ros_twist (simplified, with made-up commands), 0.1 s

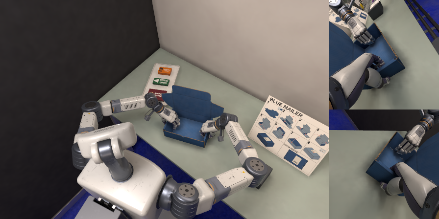R 551 -132 18, 2 -3 -100, -13 99 -3, 3, tips 16 44 121, 19 62 125, 4 62 123, -12 62 121, -27 63 109. L 528 106 27, 0 5 -100, -8 100 5, 35, tips 15 -29 125, 21 -78 125, 4 -81 125, -12 -74 122, -27 -69 109. Base. Camera -146 -382 1352, 47 35 -81, 45 -89 -12

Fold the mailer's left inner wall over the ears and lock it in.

right_twist: {linear: {x: 0.000, y: 0.000, z: 0.000}, angular: {x: 0.00, y: 0.00, z: 0.00}}
right_gripper: {position: 0.000}
right_thumb: {thumb_x: 0.000, thumb_y: 0.000, thumb_z: 0.000}
right_index: {index_x: 0.000, index_y: 0.000, index_z: 0.000}
right_middle: {middle_x: 0.000, middle_y: 0.000, middle_z: 0.000}
right_ring: {ring_x: 0.000, ring_y: 0.000, ring_z: 0.000}
right_little: {little_x: 0.000, little_y: 0.000, little_z: 0.000}
left_twist: {linear: {x: -0.003, y: 0.013, z: -0.001}, angular: {x: -0.55, y: -0.03, z: 0.04}}
left_gripper: {position: 0.000}
left_thumb: {thumb_x: 0.015, thumb_y: -0.124, thumb_z: -0.077}
left_index: {index_x: -0.005, index_y: 0.069, index_z: -0.021}
left_middle: {middle_x: 0.000, middle_y: 0.039, middle_z: -0.010}
left_ring: {ring_x: 0.000, ring_y: 0.024, ring_z: -0.001}
left_little: {little_x: 0.000, little_y: 0.000, little_z: 0.000}
cmd_vel: {linear: {x: 0.000, y: 0.000}, angular: {z: 0.00}}
